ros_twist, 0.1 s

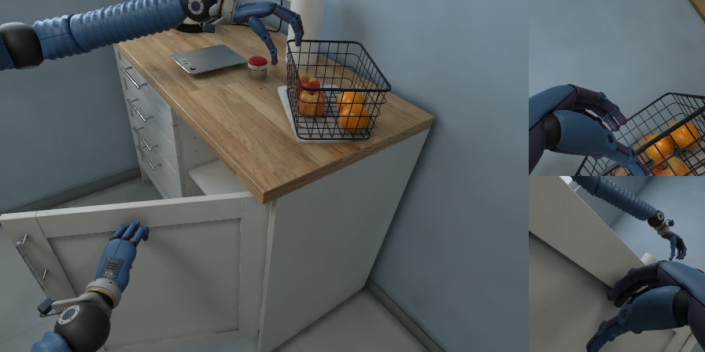R 509 398 244, -11 71 -70, 5 70 71, 56, tips 15 6 144, 23 77 143, 6 76 142, -10 77 138. L 778 831 581, 68 -5 -73, -72 -19 -66, 59, tips 15 -2 143, 23 -76 142, 6 -77 142, -11 -77 137. Camera 863 -66 940, -10 75 -66, 98 17 5

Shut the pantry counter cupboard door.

right_twist: {linear: {x: -0.056, y: 0.169, z: -0.003}, angular: {x: 0.03, y: 0.03, z: -0.26}}
right_gripper: {position: 0.056}
right_thumb: {thumb_x: 0.000, thumb_y: 0.000, thumb_z: 0.000}
right_index: {index_x: 0.000, index_y: 0.000, index_z: 0.000}
right_middle: {middle_x: 0.000, middle_y: 0.000, middle_z: 0.000}
right_ring: {ring_x: 0.000, ring_y: 0.000, ring_z: 0.000}
left_twist: {linear: {x: -0.126, y: -0.092, z: 0.003}, angular: {x: 0.03, y: -0.05, z: 0.05}}
left_gripper: {position: 0.057}
left_thumb: {thumb_x: 0.000, thumb_y: -0.011, thumb_z: 0.004}
left_index: {index_x: 0.000, index_y: 0.000, index_z: 0.000}
left_middle: {middle_x: 0.000, middle_y: 0.000, middle_z: 0.000}
left_ring: {ring_x: 0.000, ring_y: 0.000, ring_z: 0.000}
